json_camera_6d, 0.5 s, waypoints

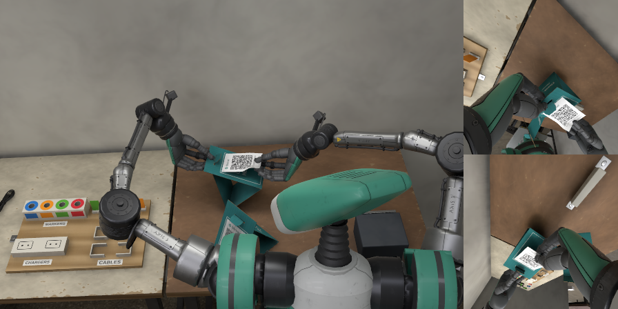R 78 20 1542, -95 1 30, 22 72 66, 0, tips 15 43 124, 20 53 126, 4 53 124, -12 48 122, -27 50 109. L -65 12 1566, 92 40 2, 27 -60 -76, 0, tips 15 -39 124, 21 -51 126, 4 -50 123, -12 -48 122, -28 -48 109. Base. Camera 1247, -7 -72 -69
{"right": {"position": [0.078, 0.020, 1.542], "rotation": [0.211, -0.695, 0.687, 0.218, 0.718, 0.661], "gripper": 0.000, "thumb": [0.015, 0.043, 0.124], "index": [0.020, 0.053, 0.126], "middle": [0.004, 0.053, 0.124], "ring": [-0.012, 0.048, 0.122], "little": [-0.027, 0.050, 0.109]}, "left": {"position": [-0.065, 0.012, 1.566], "rotation": [0.295, -0.695, 0.655, 0.274, -0.596, -0.755], "gripper": 0.000, "thumb": [0.015, -0.039, 0.124], "index": [0.021, -0.051, 0.126], "middle": [0.004, -0.050, 0.123], "ring": [-0.012, -0.048, 0.122], "little": [-0.028, -0.048, 0.109]}, "base": [0.000, 0.000, 0.000]}

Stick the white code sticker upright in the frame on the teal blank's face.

{"right": {"position": [0.075, 0.033, 1.554], "rotation": [0.192, -0.710, 0.678, 0.532, 0.656, 0.536], "gripper": 0.001, "thumb": [0.017, 0.056, 0.119], "index": [0.020, 0.043, 0.122], "middle": [0.005, 0.048, 0.122], "ring": [-0.012, 0.048, 0.122], "little": [-0.027, 0.051, 0.109]}, "left": {"position": [-0.065, 0.012, 1.566], "rotation": [0.294, -0.696, 0.655, 0.274, -0.596, -0.755], "gripper": 0.000, "thumb": [0.016, -0.052, 0.119], "index": [0.020, -0.041, 0.122], "middle": [0.004, -0.048, 0.122], "ring": [-0.012, -0.047, 0.121], "little": [-0.028, -0.048, 0.109]}, "base": [0.000, 0.000, 0.000]}
